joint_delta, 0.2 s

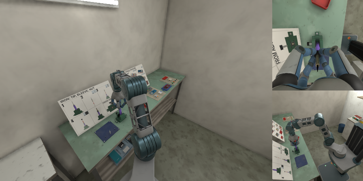R joints 56 -35 20 92 0 68 -155, 531 -279 149, 0 0 -100, -70 72 0, 16, tips 0 -19 156, 18 0 157, 0 17 157, -17 0 157. Torso joints 592. Base. Camera 0 97 733, 56 -61 -56, -74 -68 0

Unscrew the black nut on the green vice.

R494509498503500499536505t500497500i504500500m500504500r496500500 B500500500
